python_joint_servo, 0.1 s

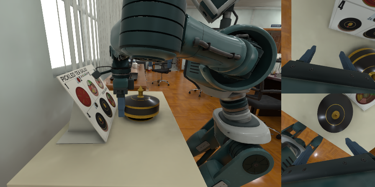R joints 130 38 -98 126 -53 85 24, 287 -103 278, -3 2 -100, 87 -50 -3, 110. L joints 106 52 -106 119 -82 83 -98, 392 198 142, -1 0 -100, 28 -96 0, 77. Torso joints 338. Base. Camera 218 682 359, 20 -94 -29, -98 -21 1
right.servo_j([2.274, 0.664, -1.719, 2.204, -0.926, 1.479, 0.423])
right.gripper.move(0.110)
left.servo_j([1.856, 0.901, -1.851, 2.075, -1.437, 1.444, -1.715])
left.gripper.move(0.077)
torso.move(0.338)
base.move(0.000, 0.000, 0.000)

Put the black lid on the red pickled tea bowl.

finish()
